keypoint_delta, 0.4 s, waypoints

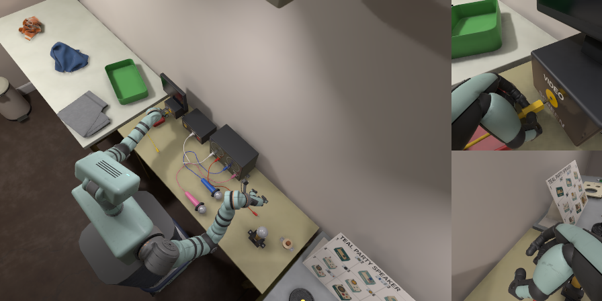R 225 1171 410, 28 69 67, 84 17 -52, 13, tips 14 21 90, 14 58 92, 5 36 63. L -308 1434 1036, 53 82 22, 63 -20 -75, 2, tips 16 -29 91, 15 -48 91, 5 -38 52. Base. Camera 1464, 5 88 48, 100 -6 0

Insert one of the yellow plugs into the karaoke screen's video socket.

R500500500496499503504501498t499500500i500501500m500500499 L504499505496501503502499496t501492497i501507496m500500500 B500500500
